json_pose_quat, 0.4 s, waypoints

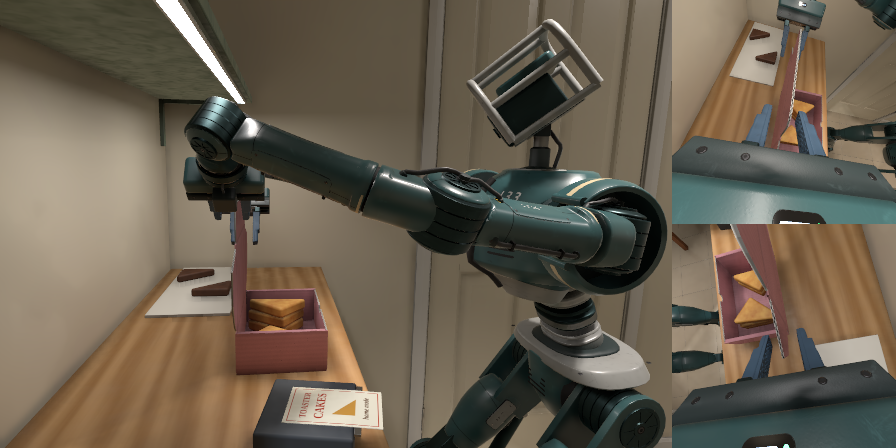R 623 -158 1035, -1 57 -82, 100 1 0, 36. L 625 87 1128, 0 -80 -60, -100 0 0, 34. Base. Camera 551 817 1224, -13 -98 -16, -99 13 2
{"right": {"position": [0.623, -0.158, 1.035], "rotation": [0.212, -0.669, -0.680, -0.211], "gripper": 0.036}, "left": {"position": [0.625, 0.087, 1.128], "rotation": [0.316, 0.633, -0.631, 0.318], "gripper": 0.034}, "base": [0.000, 0.000, 0.000]}

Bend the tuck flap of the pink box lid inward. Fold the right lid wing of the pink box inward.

{"right": {"position": [0.623, -0.157, 1.034], "rotation": [0.213, -0.669, -0.680, -0.211], "gripper": 0.000}, "left": {"position": [0.624, 0.087, 1.128], "rotation": [0.316, 0.634, -0.630, 0.319], "gripper": 0.000}}
